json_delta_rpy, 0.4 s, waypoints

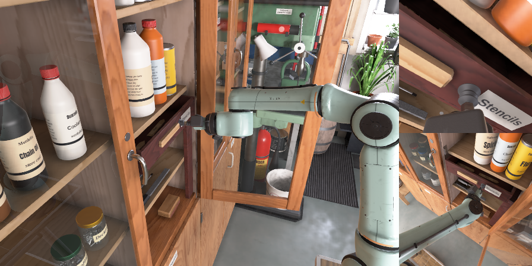R 872 -226 1401, 99 7 -14, 16 -64 75, 40. Camera 523 510 1856, 30 -80 -52, -94 -35 0

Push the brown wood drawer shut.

{"arm": {"position": {"x": 26.9, "y": 0.0, "z": 0.9}, "rotation": {"roll": 0.0, "pitch": 0.1, "yaw": -0.7}}}
